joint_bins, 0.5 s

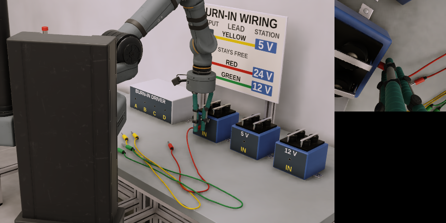R joints 24 16 46 111 -7 27 9, 470 -283 57, -2 1 -100, -82 -57 1, 17. Torso joints 854. Base. Camera -1165 -373 714, 93 11 -35, 13 -99 3

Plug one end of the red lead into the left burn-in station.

131 123 137 104 124 145 125 1 128 128 128 128
